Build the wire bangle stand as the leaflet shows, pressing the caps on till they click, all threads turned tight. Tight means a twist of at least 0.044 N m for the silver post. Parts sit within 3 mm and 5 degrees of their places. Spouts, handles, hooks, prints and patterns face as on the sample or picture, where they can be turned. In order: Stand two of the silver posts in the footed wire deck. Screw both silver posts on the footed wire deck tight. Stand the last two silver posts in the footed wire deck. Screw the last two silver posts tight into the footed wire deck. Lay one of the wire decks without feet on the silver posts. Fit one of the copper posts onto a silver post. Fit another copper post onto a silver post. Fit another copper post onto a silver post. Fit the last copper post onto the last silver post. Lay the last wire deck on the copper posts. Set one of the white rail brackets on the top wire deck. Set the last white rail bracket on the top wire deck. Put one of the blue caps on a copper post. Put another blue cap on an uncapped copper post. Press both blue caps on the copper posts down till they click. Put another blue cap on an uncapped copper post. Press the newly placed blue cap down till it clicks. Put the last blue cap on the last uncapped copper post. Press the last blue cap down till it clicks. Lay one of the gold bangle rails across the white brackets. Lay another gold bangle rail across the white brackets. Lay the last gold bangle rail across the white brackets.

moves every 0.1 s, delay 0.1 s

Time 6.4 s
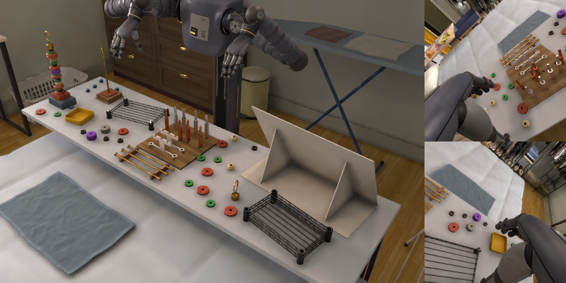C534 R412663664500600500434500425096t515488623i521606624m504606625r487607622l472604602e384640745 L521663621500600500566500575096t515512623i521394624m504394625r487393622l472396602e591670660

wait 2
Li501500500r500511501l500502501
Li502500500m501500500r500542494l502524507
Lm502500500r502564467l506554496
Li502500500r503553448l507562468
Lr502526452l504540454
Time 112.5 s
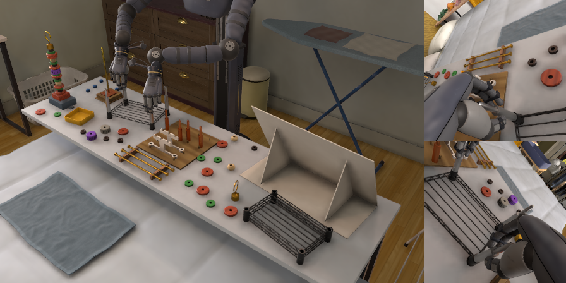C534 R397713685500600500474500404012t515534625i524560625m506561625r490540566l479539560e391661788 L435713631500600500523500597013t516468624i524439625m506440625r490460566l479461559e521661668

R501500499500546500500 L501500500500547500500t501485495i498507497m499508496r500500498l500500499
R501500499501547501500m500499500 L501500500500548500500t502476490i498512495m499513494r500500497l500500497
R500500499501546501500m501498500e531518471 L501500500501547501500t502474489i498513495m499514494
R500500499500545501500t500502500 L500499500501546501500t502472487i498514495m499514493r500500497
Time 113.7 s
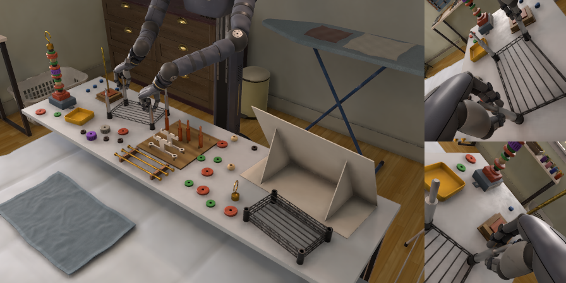C534 R397713684500600500407500536012t515533625i524560625m506560625r490540566l479539560e422672757 L435713631500600500593500463009t516465624i523441625m506441625r490459558l479459552e525646655

Lt498498499i500501499m500502498
Rt501503499 L500500501t498499500m500502499r499499500l500500501
Rt501504499 Lr500500502l500501502
Rt501502500i500502500m500500499 Lt499496499i500501500m500503499
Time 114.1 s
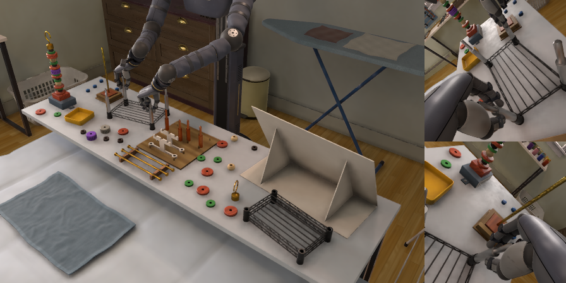C534 R397713684500600500411500546011t515534624i524560625m506560625r490540566l479539560e425670753 L435713631499600500588501453011t515467624i524441625m506441625r490458557l478459552e520645656

Rt501497500i500507500m500505500 Lt500498499m500501499r500501500l501500500
R500500500500499500500t501495500m500506500 L500500500500498499500t501500500i500499500m500500499r500500498l500499499
R500499500500494500500t501495499i500504500m500506500 L500500500500494499500t501502500i500498500m500498500
R500500501500488500500t500496500m500503500 L500500500500489500500t500503500i500496500m500497500
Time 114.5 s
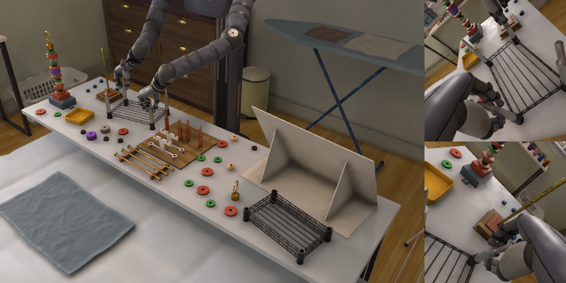C534 R397713684500600500411500545020t516530624i524566625m506565625r490540566l479539560e425670753 L435713631500600500589500455012t515467624i524441625m506440625r490459557l478459552e520645656

R500500501500479500500t499498500m500501500 L501500500500479500500t500504500i500496500m500496500
R501500501500470500500m500499500 L500500501500469500500t500503500m500496500r500500501
R501500501500465500500e477505531 L500499501499464500500i500498500r500502503l500500501
R500500501500464500500 L500500502500462501500t500501500i500498500r500501506l501502505e522511504
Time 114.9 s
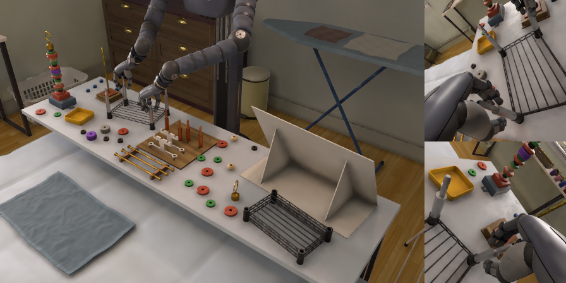C534 R397713684499600500400499504023t515528624i524566625m506566625r490540566l479539560e418673764 L435713631501600500600499495020t515471624i524436625m506435625r490459558l478458552e531647655

R500500501500465499500 L499499501500462501500r500501504l501501503
R500500500500464499500 L499500500500461500500r500500503l500501502
R500499500499462500500 L499499499500459500500r500500502l501502503
R500500501499459500500e470489531 L499501500500457500500r500500502l501502503
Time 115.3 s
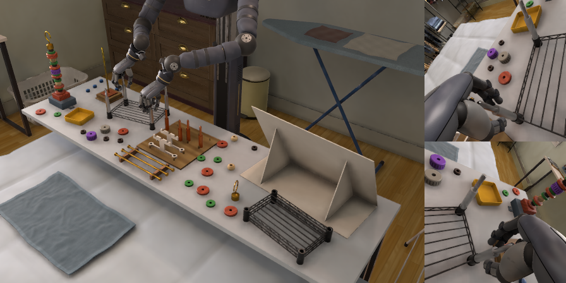C534 R397713684500600501409500459023t515528624i524566625m506565625r490540566l479539560e410673773 L435713631500600500591500542022t515471624i524435625m506435625r490460562l478460555e534651657

R500500501500457499500 L499500500500454500500r500500502
R499500501500455499500 L499500500500452500500r500500502l500500502
R499499500499454499500 L499500500500451500500r500500502
R499499500499457499500 L500501500500454499500l500499501
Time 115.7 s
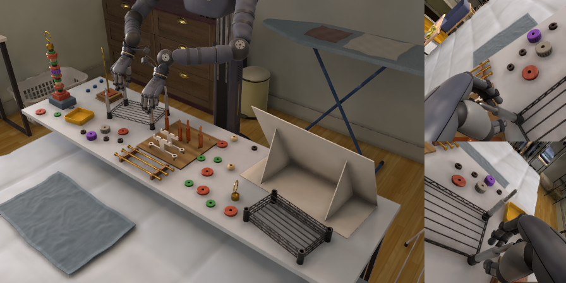C534 R397713685500600501460500408023t515528624i524566625m506565625r490540566l479539560e395664787 L434713631499600500537500593022t515471624i524435625m506435625r490460565l479462559e525661667

R498499500499466499500e476476505 L500501500500463499500
R498499500499477499500 L501501500500475499500
R499499499500489500500 L501501500500488499500
R500499499500496500500
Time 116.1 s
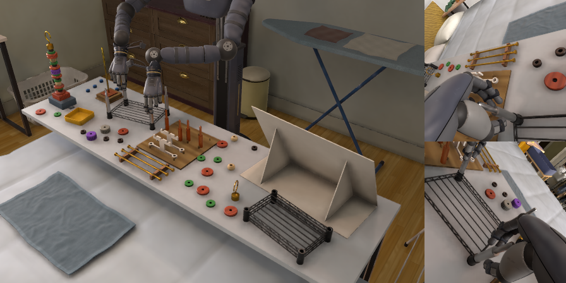C534 R397713685500600500495500400023t515528624i524566625m506565625r490540566l479539560e388657788 L434713631499600500499500600022t515471624i524435625m506435625r490460566l479461559e515662672

hold
hold
R500500500500502500500t500504500i500495500m500496500 Lt500496500i500503500m500505500
R500500500500503500500 L500500500500502499500
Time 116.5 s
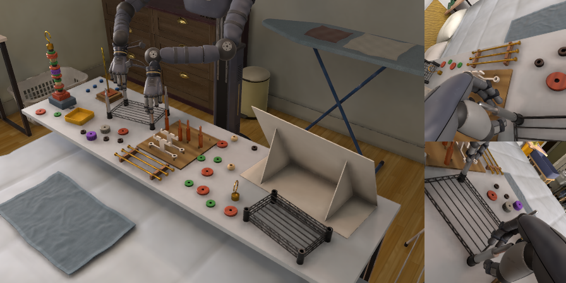C534 R397713685500600500495500400022t515528624i524565625m506565625r490540566l479539560e388657788 L435713631500600500499500600021t515471624i524435625m506435625r490460566l479461559e514662672

R500500500500507500500t500504500i500495500m500496500 L501500500500508500500m500505500
R500500500500514500500t500504500i500497500m500497500 L501499500500515500500t500497500i500503500
R501500500500527500500t501509497i499495498m500496498r500500499l500500499 L501500500500528500500t501494499i499502500m500503499
R501500499500539500500t502522492i498488496m500489496r500500497l501500497 L501500500500540500500t502479492i498509497m500510495r500499498l500500498e535492482
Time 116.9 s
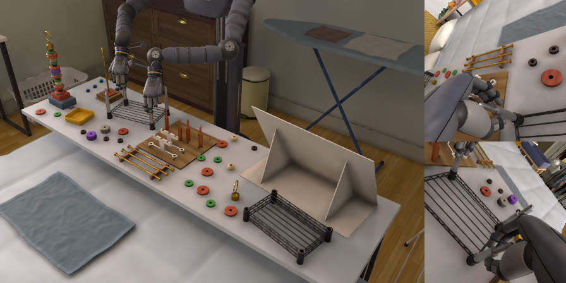C534 R397713685500600500473500404012t515533624i524560625m506560625r490540566l479539560e391661788 L434713631500600500522500598013t515467624i524439625m506440625r490460566l479461559e520662669

R501500499500546500500t503525490i497487495m500488495 L502500500500547500500t503472488i498512496m499513493r500500497l501500497
R501500498500547500500t503524490i497486495m499488495r500500497 L501500499500548500500m499513493
R500500499501546501500i498488495m499489495r500500497l501500497e531518472 L500499499501548501500t502473488i498512495m499515493r500500497l501499497
R500500499501544501500t503519492i499490496m499492496 L500499499501547501500t501475489i498511496r500500497
